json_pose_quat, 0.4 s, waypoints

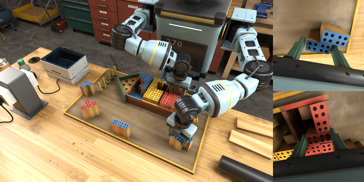R 330 60 93, -1 0 -100, 0 100 0, 54. L 579 148 84, 0 -1 -100, 29 96 -1, 64. Base. Camera 1028 187 800, -63 -33 -71, -45 89 -2
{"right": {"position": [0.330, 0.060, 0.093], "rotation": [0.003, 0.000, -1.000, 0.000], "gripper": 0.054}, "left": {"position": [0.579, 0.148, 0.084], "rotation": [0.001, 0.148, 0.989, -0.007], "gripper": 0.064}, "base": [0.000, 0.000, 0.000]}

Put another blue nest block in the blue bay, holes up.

{"right": {"gripper": 0.069}, "left": {"gripper": 0.043}}
